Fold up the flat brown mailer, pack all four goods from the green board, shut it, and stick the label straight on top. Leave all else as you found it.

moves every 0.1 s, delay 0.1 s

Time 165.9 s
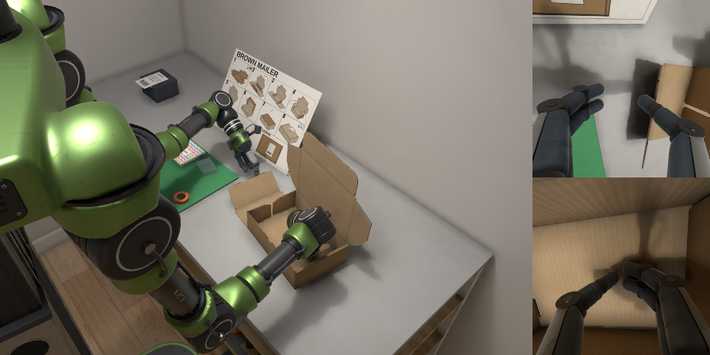C542 R529751453512597519552510415004t500488645i512511646m488508646e471696366 L491743527532593482549467419044t500531645i512470647m488470646e418688479

Rm500512506 L512508480495500497500t500491498i500508498m500507499
L511514482495500497500t500484495i500514496m500513497
Rm500513506 L510516483495500497500t500481494i500516496m500516496
L510513484495500496500t500505502i500497501m500498501
Rm500513506 L509508485497499496500t500514505i500492503
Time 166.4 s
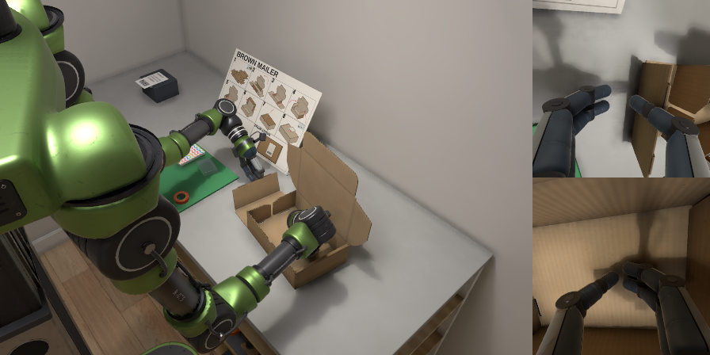C542 R529751453512597519552510415004t500488645i512511646m488509646e471696366 L496747519535590475548460422014t500514640i512483643m488482643e419689477

Rm500514506 L509503486497499496500t500517506i500491503m500492503
L507501487497499495500t500511503
Rm500515506 L507498489496499494500t500509501i500498500m500498500
L506496490493498492500
Rm500515506 L506495490491498491500m500499500
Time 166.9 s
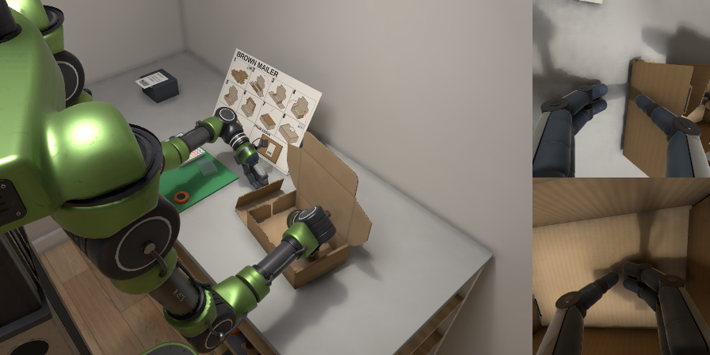C542 R529751453512597519552510415005t500488645i512511646m488509646e471696366 L499747514542586471546453425037t500528646i512474646m488474646e418690475

L506494490489498490500
Rm500515506 L506494489489498490500t500508500i500497500m500498500
Rm500516506 L506494489490497490500
L506495489491497489500t500505500i500498500
L506495489491496489500t500502500
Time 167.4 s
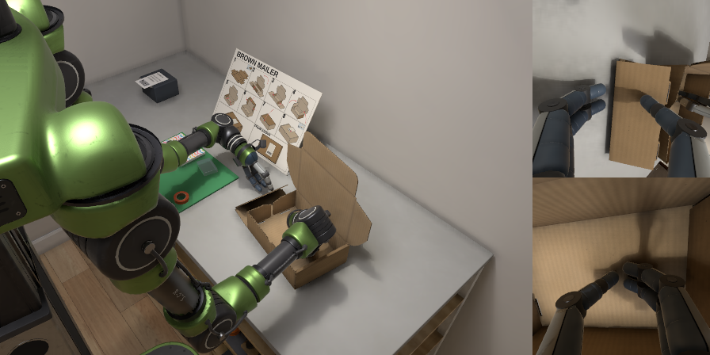C542 R529751453512597519552511415005t500488645i512511646m488510646e471696366 L502745510554575461540436434047t500536646i512471646m488472646e417690475

L505495490493497491500t500500501
Rm500517506 Lt500498500
Lt500497500
Li500501500m500502500
Lt500490498i500508499m500508499
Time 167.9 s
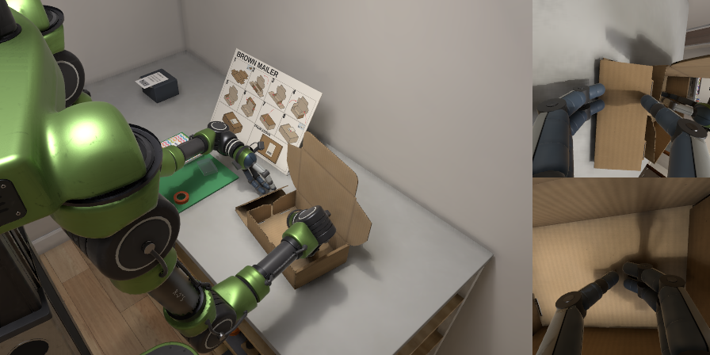C542 R529751453512597519552511415005t500488645i512511646m488510646e471696366 L503743507562566458536428440045t500533646i512471646m488471646e416691474

Rm500518506 Lt500482495i500514497m500513497
Lt500499500i500498500m500498500
Li500494501
Lt500511503
Rm500518506 L500500500500499500500t500508502m500496501
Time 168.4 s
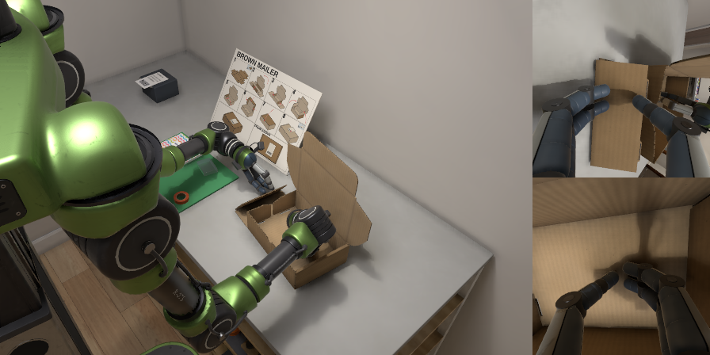C542 R529751453512597519552511415005t500488645i512511646m488510646e471696366 L503743507562566458536428440036t500527645i512473646m488474646e416691474

Rm500519506 Lt500506501
Lt500505501i500498500m500498500
L496496504502501502500m500499500
L491491510504501504500t500503500m500499500
L486485515507502507500m500499500
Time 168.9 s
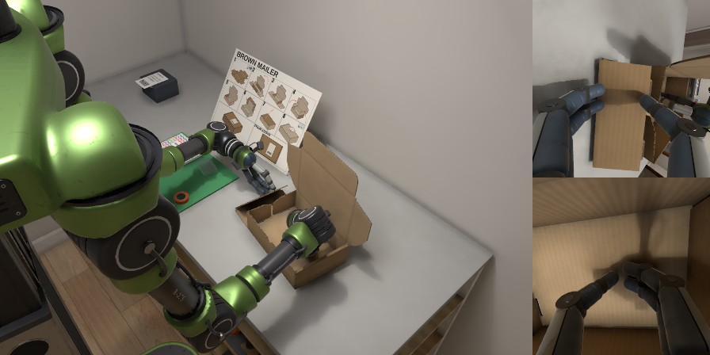C542 R529751453512597519552511415005t500488645i512511646m488510646e471696366 L502743508561567458537429440046t500534646i512470646m488470647e416691474

Rm500519506 L485482515510502509500t500498499i500502500m500502500
L487487510513503512500t500495499i500503500m500503500
L490494503515503514500t500487497i500508498m500509498
Rm500519506 L494499500512503511500t500480494i500514496m500514496
Lt500500501i500499501m500499501
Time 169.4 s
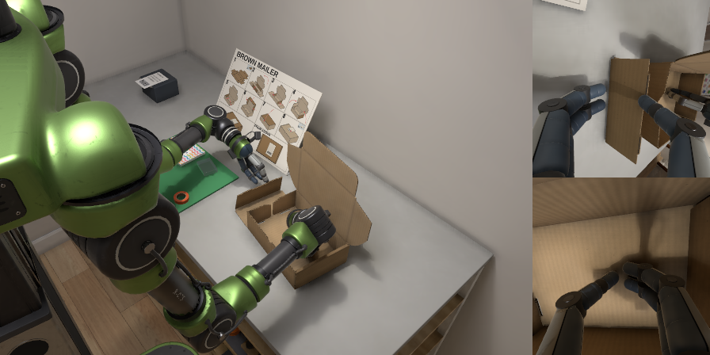C542 R529751453512597519552511415005t500488645i512511646m488510646e471696366 L497738513550581468544445429035t500527644i512475645m488475646e414692472

Rm500520506 L498503498503501503500t500505502i500495502m500494502
Lt500509503
Lt500505502
hold
L501501499
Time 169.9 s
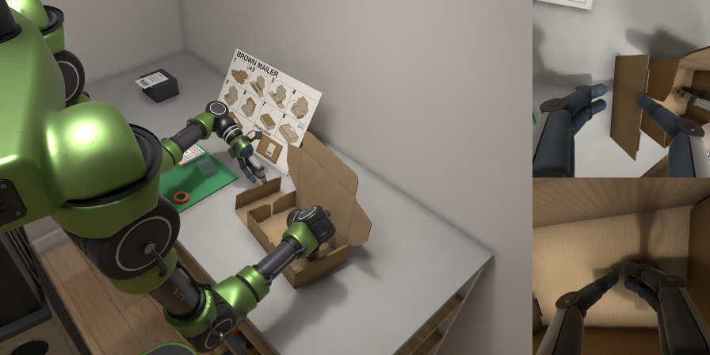C542 R529751454512597520552511415005t500488645i512511646m488511646e471696366 L496738513546584471545450426042t500531646i512473647m488473647e414693471

Rm500520507 Lt500499500
Lt500498500
L500498499501500501500t500497500
L500491498502500502500
L500484496504500502500t500497499
